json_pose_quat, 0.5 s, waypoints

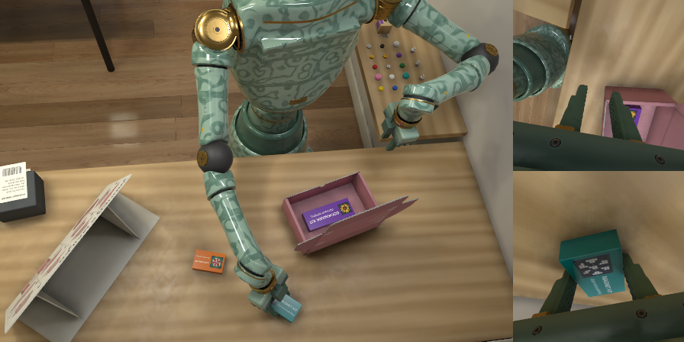R 696 -258 16, 38 29 -88, -61 79 -1, 55. L 400 163 186, -1 0 -100, 99 -13 -1, 29. Base. Camera 815 -451 1243, -38 20 -91, 33 94 7
{"right": {"position": [0.696, -0.258, 0.016], "rotation": [0.233, -0.314, 0.917, 0.076], "gripper": 0.055}, "left": {"position": [0.400, 0.163, 0.186], "rotation": [0.001, -0.751, -0.660, 0.003], "gripper": 0.029}, "base": [0.000, 0.000, 0.000]}

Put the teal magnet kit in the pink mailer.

{"right": {"position": [0.639, -0.267, 0.096], "rotation": [0.221, -0.437, 0.865, 0.112], "gripper": 0.050}, "left": {"rotation": [0.000, -0.752, -0.659, 0.004]}}
